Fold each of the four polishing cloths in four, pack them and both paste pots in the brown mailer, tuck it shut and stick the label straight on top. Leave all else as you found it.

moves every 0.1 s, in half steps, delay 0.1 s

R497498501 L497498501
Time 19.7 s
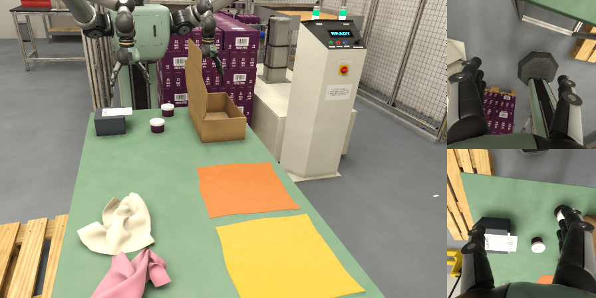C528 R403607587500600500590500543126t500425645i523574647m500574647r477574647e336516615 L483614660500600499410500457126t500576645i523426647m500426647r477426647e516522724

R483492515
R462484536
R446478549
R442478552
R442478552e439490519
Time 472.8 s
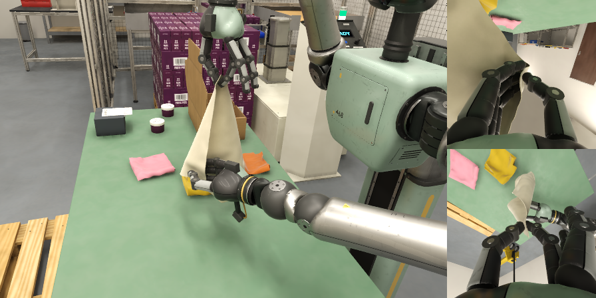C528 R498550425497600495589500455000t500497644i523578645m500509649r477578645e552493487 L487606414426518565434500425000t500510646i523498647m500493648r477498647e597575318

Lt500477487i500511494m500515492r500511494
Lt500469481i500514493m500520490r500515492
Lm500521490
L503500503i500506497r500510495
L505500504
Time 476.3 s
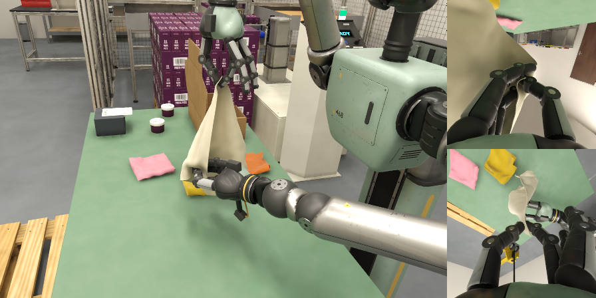C528 R498550425497600495589500455000t500497644i523578645m500509649r477578645e552493487 L488606415426518565434500425000t500501643i523514639m500489650r477506644e597575318

hold
hold
hold
hold
hold
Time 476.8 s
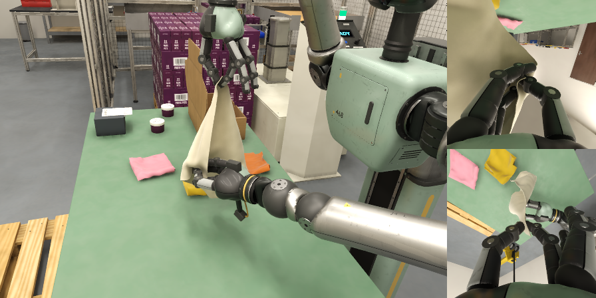C528 R498550425497600495589500455000t500497644i523578645m500509649r477578645e552493487 L488606415426518565434500425000t500501643i523514639m500489650r477506644e597575318

hold
hold
hold
hold
hold
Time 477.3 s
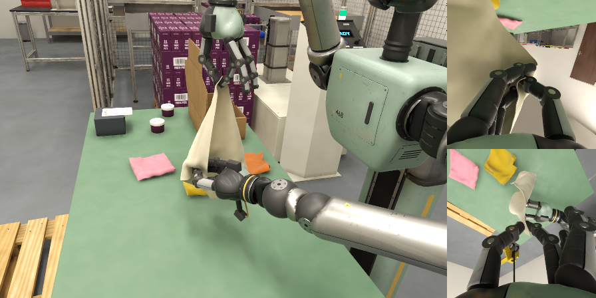C528 R498550425497600495589500455000t500497644i523578645m500509649r477578645e552493487 L488606415426518565434500425000t500501643i523514639m500489650r477506644e597575318

hold
hold
hold
hold
hold
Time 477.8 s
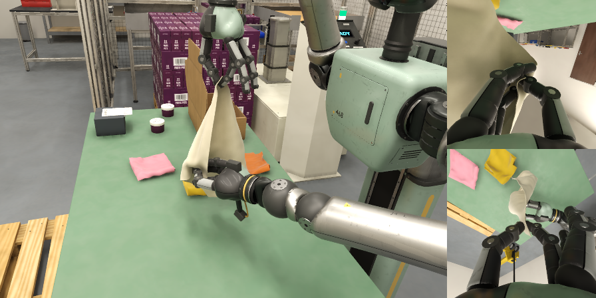C528 R498550425497600495589500455000t500497644i523578645m500509649r477578645e552493487 L488606415426518565434500425000t500501643i523514639m500489650r477506644e597575318

hold
hold
hold
hold
hold
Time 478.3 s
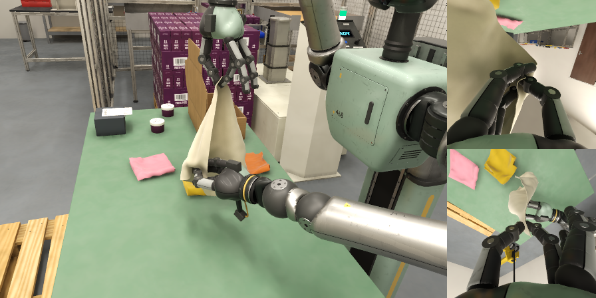C528 R498550425497600495589500455000t500497644i523578645m500509649r477578645e552493487 L488606415426518565434500425000t500501643i523514639m500489650r477506644e597575318

R502496505498500499500 L503496497497502497500e501486498
R502496505497498501500 L504494491494504493500
R502498505496494500500 L506490485491506490500
R504498506495492502500 L508488480487510488500
R504496506495492502500 L512484477484510485500
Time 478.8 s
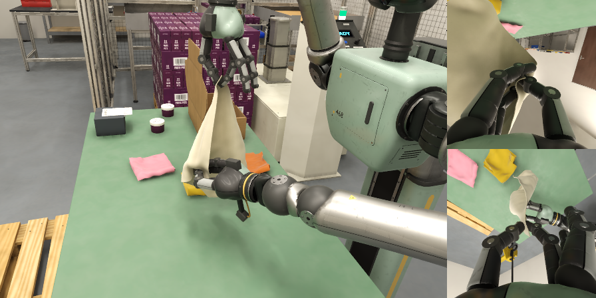C528 R498550426497600493590499457000t500497644i523578645m500509649r477578645e551493490 L489605412429525566431500427000t500501643i523514639m500489650r477507643e598571318

R504496506495492502500 L513482477484510485500
R506496507495492502500 L515482478484512485500
R505498509495492502500 L516482476484512485500
R505498509495492502500 L514480475484510485500
R505498509495492502500 L516478476484510485500r500503498
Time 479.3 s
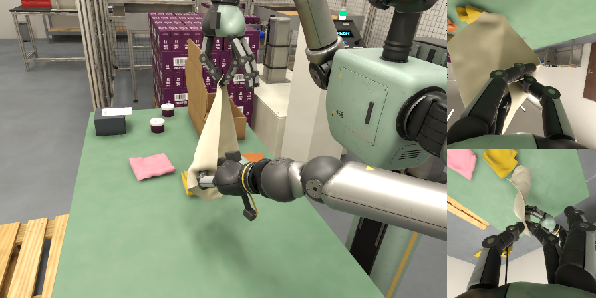C528 R499550427496599488593500465000t500497644i523578645m500509649r477578645e549492497 L493601405441543568424500434000t500500642i523514639m500489650r477511641e601563317

R507498509493490501500 L519478475482510486500
R509500510490488503500 L521476474480512486500
R509500510488486502500 L523474475478512485500
R510500513488486502500 L526470474478512485500e490454509
R512502513490486503500 L529470475478512485500
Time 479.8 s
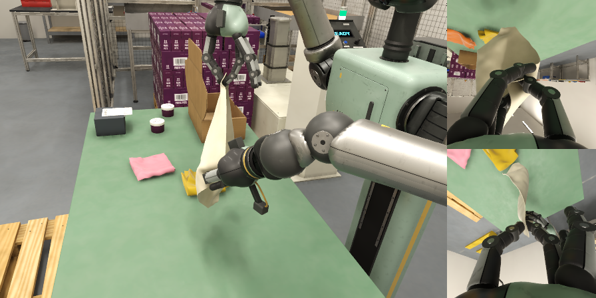C528 R500551428496598480597499475000t500497644i523578645m500509649r477578645e545492507 L498595397455562564418499442000t500500642i523514639m500488650r477512641e601555318

R514502512490486503500 L530470473477512487500
R514502512488486502500 L531470476477512487500
R514504514488486502500 L530468478478510485500
R512506513489486500500 L528470483477510487500
R512506513489486500500 L527470487477510487500
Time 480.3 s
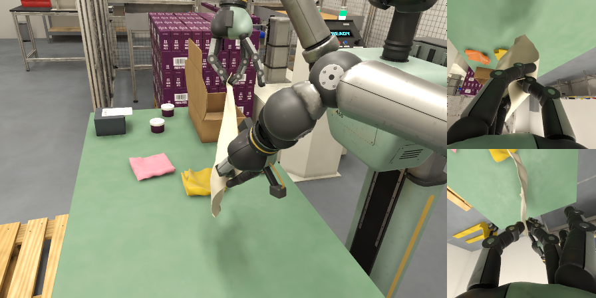C528 R504552431497595469599500490000t500497644i523578645m500509649r477578645e540495523 L508587389471581552412499452000t500500642i523514639m500488650r477512641e598541322

R512508513489486500500 L527468487477510487500
R514512514489486500500 L528466490477510488500e485438531
R513516516489486500500 L530468490476508490500e494428536
R515518517489486500500 L530466490474508490500e494426541
R514520514489486500500 L528468494475508488500e492428546
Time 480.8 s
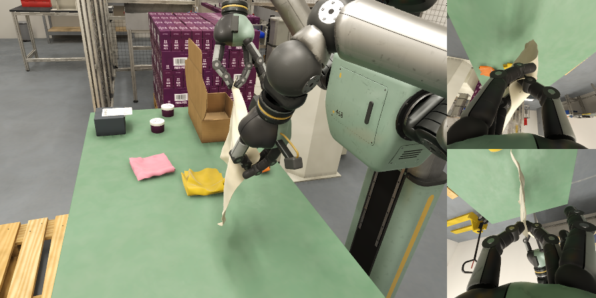C528 R507556433501592461600499502000t500497644i523578645m500509649r477578645e536500532 L515580385482591536409499459000t500500642i523514639m500488650r477512641e596528328

R512522513489488500500 L526472495477508488500e493430551
R512522513490488498500 L524478499477510488500e494434553
R514520514490486498500 L523484503476510490500m500526488e494436558
R512520513494488500500 L522488504478506491500e497444555
R511518511496492500500 L521492506481504493500e500452549
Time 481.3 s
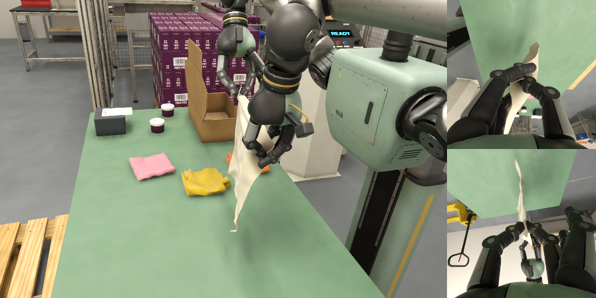C528 R510562436507588453599500514000t500497644i523578645m500509649r477578645e532507542 L521574384494598516406500466000t500500642i523514639m500488650r477512641e595510341

R512520509496494500500 L520494504483506495500e500456548
R514520508496494499500 L518494503483506495500e497464544
R512520509496492499500 L517494505483504495500e492472542
R509520510496492500500 L517496507483504495500e495472545
R510522508496492500500 L515496506483506495500e496468552
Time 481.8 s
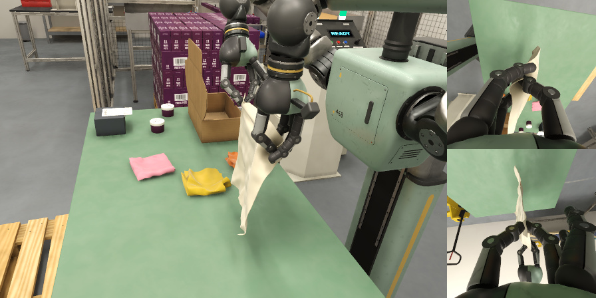C528 R513568438511586450598500521000t500497644i523578645m500509649r477578645e530512548 L526573385500600498404500471000t500499642i523514639m500488650r477512641e596497355

R512522509496494499500 L515496506483506493500e495470550
R508518507496494499500 L514498503485504494500
R505512504 L510498502490502498500
R504506501
L503500497498500499500
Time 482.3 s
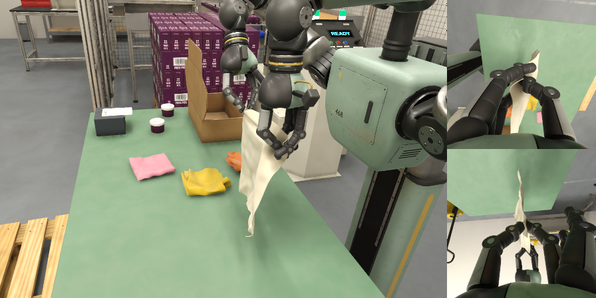C528 R514573439513584448597500525000t500497644i523578645m500509649r477578645e529515551 L529572386503599487403500474000t500499642i523514639m500488650r477512641e595493364

L503500497
R501500503
hold
Li500493501r500493501
Li500492502
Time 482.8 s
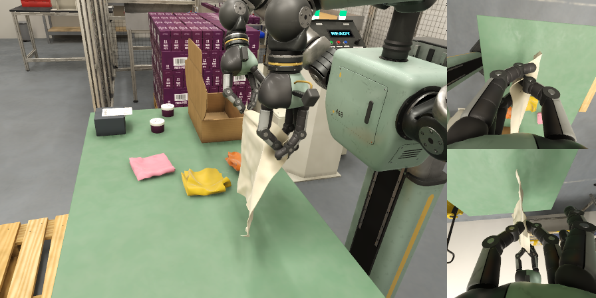C528 R514573439513584448597500525000t500497644i523578645m500509649r477578645e529516551 L529573386504599486403500474000t500499642i523513639m500488650r477510641e595492364

Li500492502r500492501
Li500490503r500491502
Li500490503r500490502
Li500489503r500489503
Li500489503r500489503
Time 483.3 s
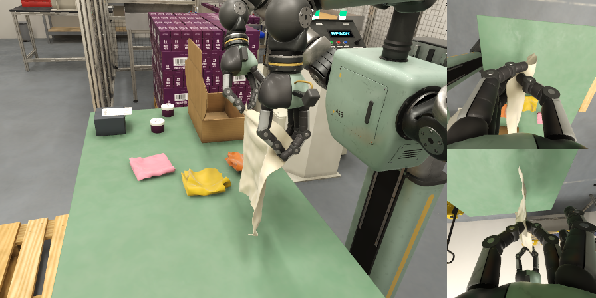C528 R514573440513585448597500525000t500497644i523578645m500509649r477578645e529515551 L529573386504599486403500474000t500499642i523500643m500488650r477497644e595492364

Li500489503r500490502
Li500490502
hold
hold
hold
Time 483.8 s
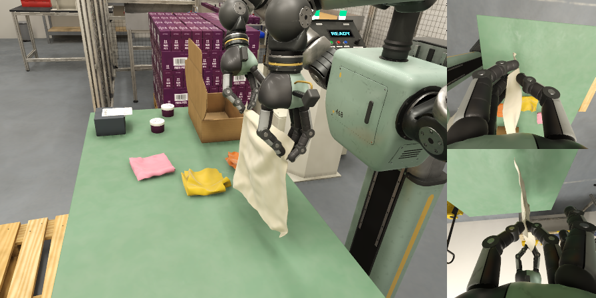C528 R514573440513585449597500525000t500497644i523578645m500509649r477578645e529515551 L529573386504599486403500474000t500499642i523486646m500488650r477486646e595493364

hold
hold
hold
L503500499
hold
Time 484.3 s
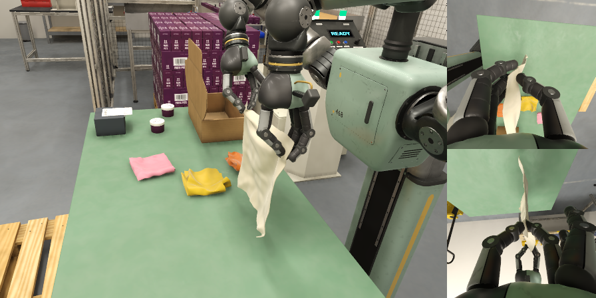C528 R514573440513585449597500525000t500497644i523578645m500509649r477578645e529515551 L529573386504599486403500474000t500499642i523485646m500488650r477486646e595493364

hold
hold
hold
hold
hold
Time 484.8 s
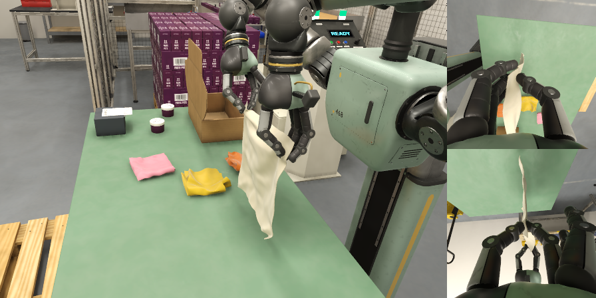C528 R514573440513585449597500525000t500497644i523578645m500509649r477578645e529515551 L529573386504599486403500474000t500499642i523485646m500488650r477486646e595493364

hold
hold
hold
hold
hold
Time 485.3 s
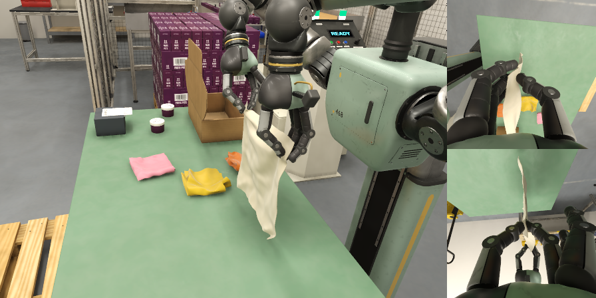C528 R514573440513585449597500525000t500497644i523578645m500509649r477578645e529515551 L529573386504599486403500474000t500499642i523485646m500488650r477486646e595493364

hold
hold
hold
hold
hold
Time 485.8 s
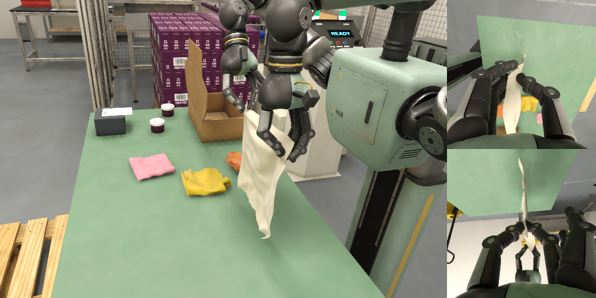C528 R514573440513585449597500525000t500497644i523578645m500509649r477578645e529515551 L529573386504599486403500474000t500499642i523485646m500488650r477486646e595493364

hold
hold
hold
hold
hold
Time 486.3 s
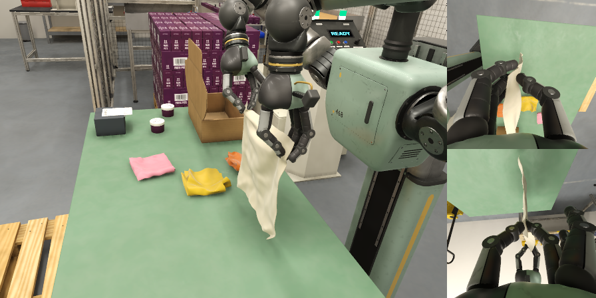C528 R514573440513585449597500525000t500497644i523578645m500509649r477578645e529515551 L529573386504599486403500474000t500499642i523485646m500488650r477486646e595493364

R503506499 L502508501
R501516498502498501500 L500518500
R494524498 L494528498
R487528495504500501500 L489534496
R483526493 L483532493
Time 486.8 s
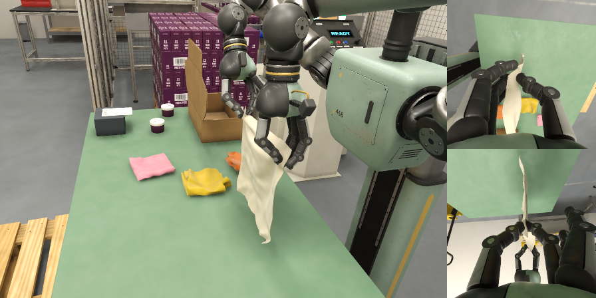C528 R513577439513585450597500526000t500497644i523578645m500509649r477578645e528516550 L528577385504599486403500474000t500499642i523485646m500488650r477486646e593494362

R480522492504500501500 L479528494
R471518493 L471524493
R462516491e488500476 L463520490
R455514488e487502473 L457518489
R451514487e484504470 L451518487
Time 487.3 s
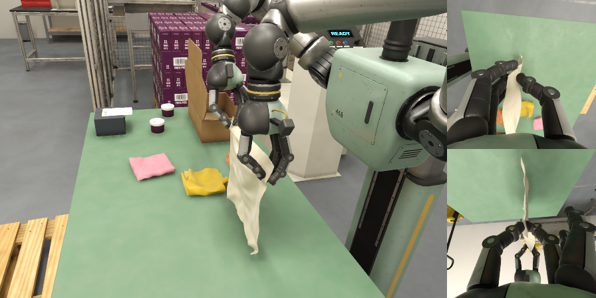C528 R504583437513587452597500526000t500497644i523578645m500509649r477578645e524517545 L519585383504599486403501474000t500499642i523485646m500488650r477486646e585498362

R449514486e482508469 L449516486
R448514485e481508467 L448516485
R448516485e482510465 L448516485
R448520485e483510463 L448518485
R449526486 L449524486
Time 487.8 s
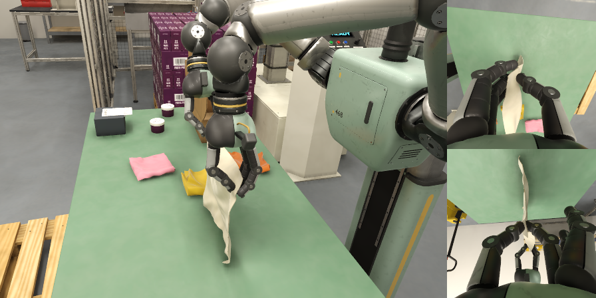C528 R489588433513587452597500526000t500497644i523578645m500509649r477578645e520518537 L504590379504599486403501474000t500499642i523485646m500488650r477486646e574502367

R449530486499500504500 L449530486500500504500
R449536486498500506500 L451538487500500506500
R454540486 L453542488498500506500
R461542489498502506500 L461542489498500506500e460542497
R467546491497502507500 L467544491497500507500
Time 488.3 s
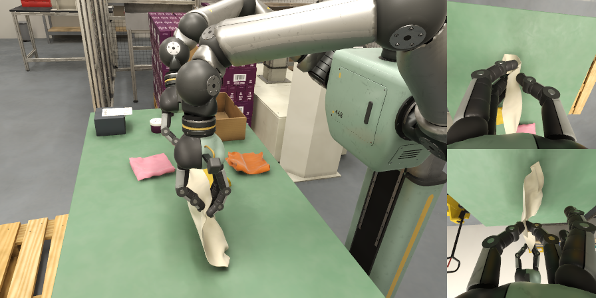C528 R475597429511586451596503526000t500497644i523578645m500509649r477578645e515523528 L490600375502599486403498474000t500499642i523485646m500488650r477486646e564509371

R473546493500500506500 L473546491497500507500
R479544494500500506500 L479544494499500508500e472544484
R485538494498500506500 L484538496e480540481
R491528496499500504500 L491530496499500504500e483528493
R496512499
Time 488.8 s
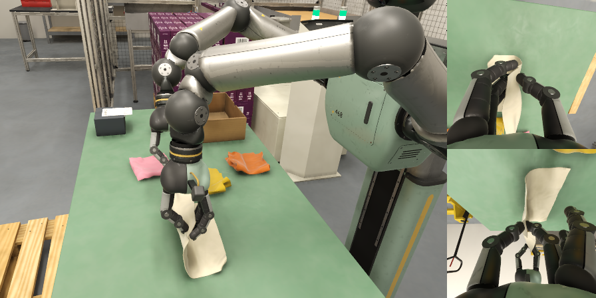C528 R468609427507586450596508526000t500497644i523578645m500509649r477578645e511530524 L483612373496599485404493474000t500499642i523485646m500488650r477486646e557520367

R501502503 L503502503
hold
hold
hold
hold
R503498499
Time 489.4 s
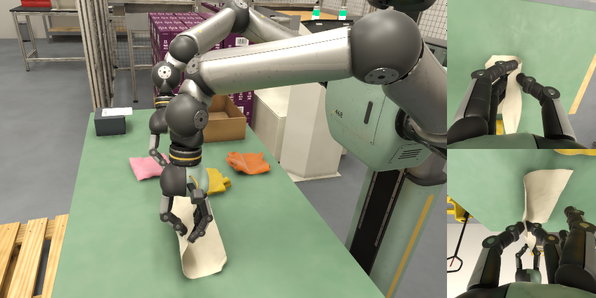C528 R468610427506586450596508526000t500497644i523578645m500509649r477578645e511531524 L482613373496599484404492474000t500499642i523485646m500488650r477486646e556521366

R503498497
hold
hold
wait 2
R502488501 L503488499
R502478501 L503478499
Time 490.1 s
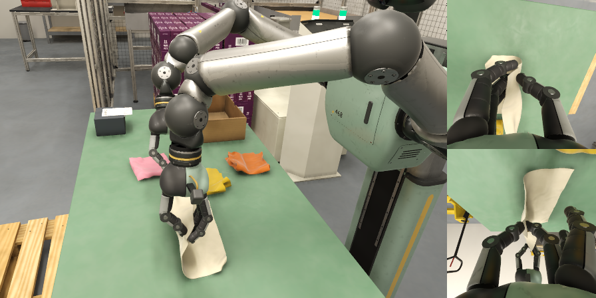C528 R468610426506586450596508526000t500497644i523578645m500509649r477578645e511530524 L482613373496599484404492474000t500499642i523485646m500488650r477486646e557520367

R504466501 L504466501501500498500t500481487
R506458500501500498500 L506458502
R504452500 L504452501501500498500
R504454501501500496500 L504454500501500498500
R506454502 L504456501501500498500
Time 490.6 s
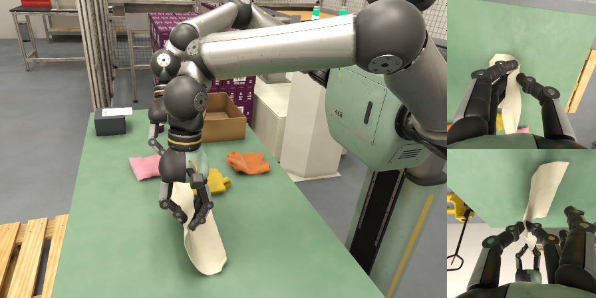C528 R468600426507586450596507526000t500497644i523578645m500509649r477578645e513526523 L483603374497599485404494474000t500499642i523485646m500488650r477486646e558516370

R506456502501500498500 L506454502501500496500
R506456500501500496500 L506456500
R506456500 L506456500501500496500
R506456500501498496500e512478486 L506456500
R507456503500498496500 L506456502500500496500e498484542
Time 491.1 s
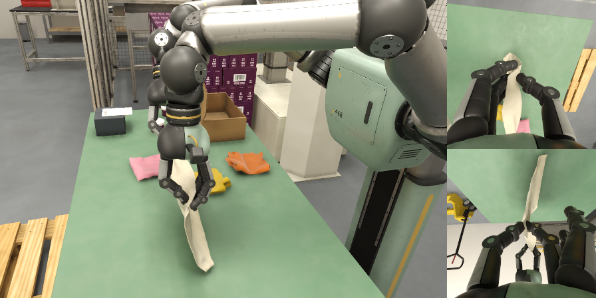C528 R469588427509586451597504525000t500497644i523578645m500509649r477578645e516520522 L484591374500599486403497474000t500499642i523485646m500488650r477486646e559512375

R507454503500500496500 L507456503500500496500e499480551
R507456503501500496500 L507458503e498486542
R506466500 L508464501501500498500e494496530
R506476500501500498500 L507474499501500496500
R504488500 L504488500
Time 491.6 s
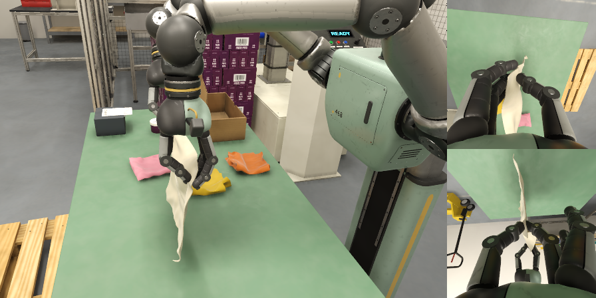C528 R471578427512586451597501526000t500497644i523578645m500509649r477578645e519516520 L485580374503599487403500475000t500499642i523485646m500488650r477486646e560508384

hold
hold
hold
hold
hold
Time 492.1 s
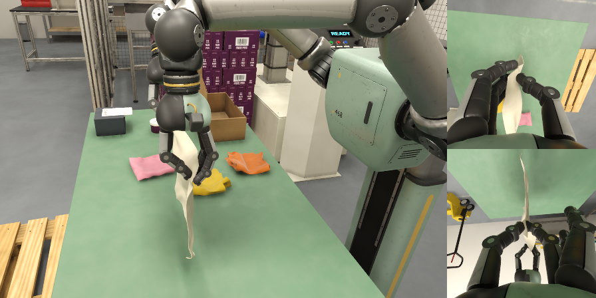C528 R471577427513586451597500526000t500497644i523578645m500509649r477578645e519516520 L485579374504599487403501475000t500499642i523485646m500488650r477486646e560508385

R504498501
hold
hold
hold
hold
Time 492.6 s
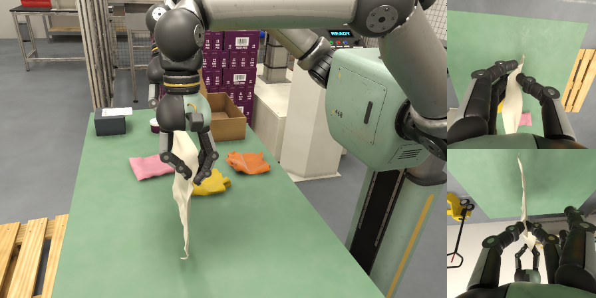C528 R471577427513586451597500526000t500497644i523578645m500509649r477578645e519516520 L485579374504599487403501475000t500499642i523485646m500488650r477486646e560508385

hold
hold
hold
hold
hold
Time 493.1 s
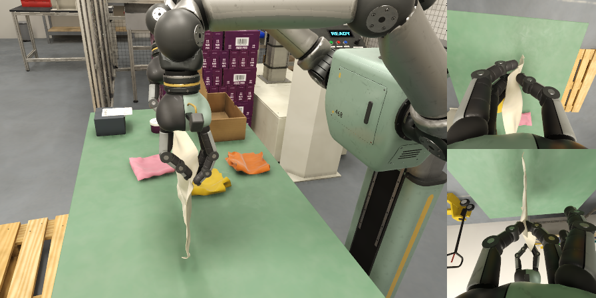C528 R471577427513586451597500526000t500497644i523578645m500509649r477578645e519516520 L485579374504599487403501475000t500499642i523485646m500488650r477486646e560508385

hold
hold
hold
hold
hold
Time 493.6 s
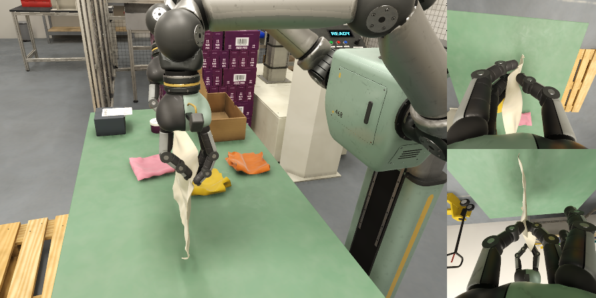C528 R471577427513586451597500526000t500497644i523578645m500509649r477578645e519516520 L485579374504599487403501475000t500499642i523485646m500488650r477486646e560508385

hold
hold
hold
hold
R504502500 L504504500
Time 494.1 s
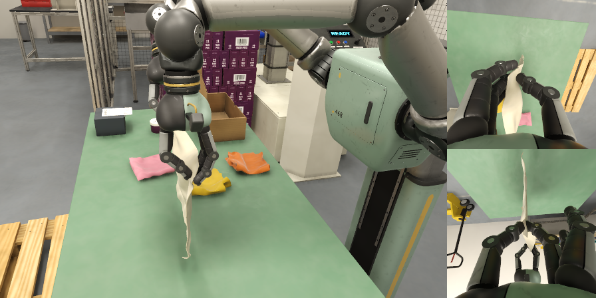C528 R471577427513586451597500526000t500497644i523578645m500509649r477578645e519516520 L485579374504599487403501475000t500499642i523485646m500488650r477486646e560508385

R508506501 L508508501
R514512503 L514512503
R517514505 L520514504e511494483
R524514505 L524516505
R527514507 L527514507
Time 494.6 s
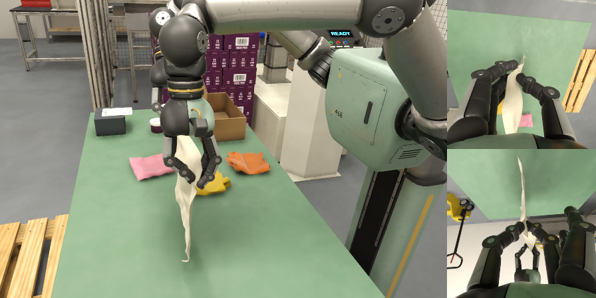C528 R473579428513586451597500526000t500497644i523578645m500509649r477578645e519516522 L487582375504599487403501475000t500499642i523485646m500488650r477486646e562507382

R535512510 L535512510
R540510512 L541510510
R547510512 L549512513
R551512512 L551512514
R552512515501500498500 L552512515
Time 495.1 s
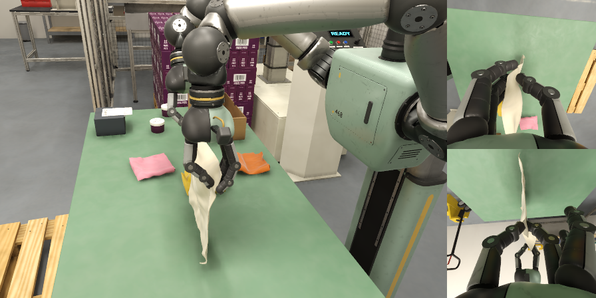C528 R484584431513586451597500526000t500497644i523578645m500509649r477578645e519518532 L498586378504599487403500475000t500499642i523485646m500488650r477486646e570504370

R552512515 L555514513501500498500
R552514515501500498500 L555516513
R557518514501498496500e505504526 L555518513501500498500
R555524513 L554522515501500496500
R551528514501500496500 L552528515501500496500
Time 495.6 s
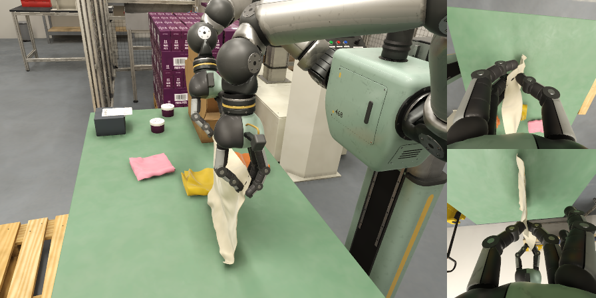C528 R498589434514587452597498526000t500497644i523578645m500509649r477578645e521520541 L512591381505599487403501474000t500499642i523485646m500488650r477486646e577503361

R551536514500500494500 L549536513501500496500e508510480
R547542512 L548542510502500494500
R542544513502500494500 L543544511502500494500
R537544510502500494500 L537544510500500494500
R532546506500500494500 L531546508500500494500
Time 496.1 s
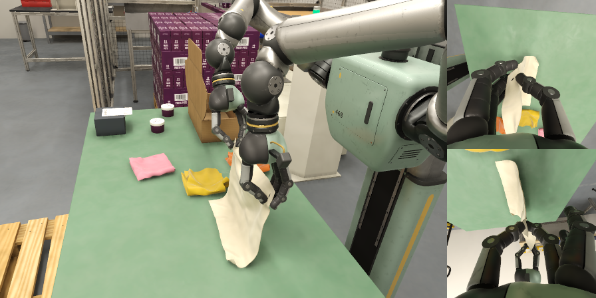C528 R509598437517586453597495526000t500497644i523578645m500509649r477578645e520524545 L524601384509599488403505474000t500499642i523485646m500488650r477486646e579506355

R527546507500500494500e490518498 L527546509502500494500
R521540506502500494500 L521538506502500494500
R514528503 L516528502
R507514503 L508514501
hold
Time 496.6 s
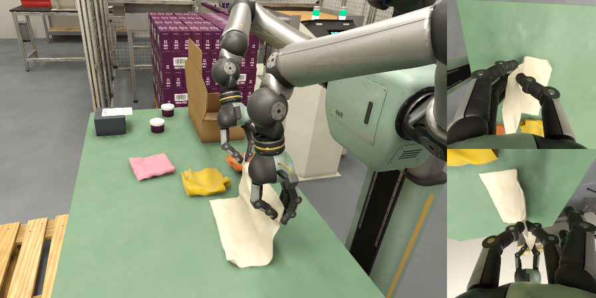C528 R515610439521586454596490525000t500497644i523578645m500509649r477578645e517528545 L530612386514598489404511474000t500499642i523485646m500487650r477486646e576511352

hold
hold
hold
hold
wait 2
R498504499501500498500 L498502499501500496500
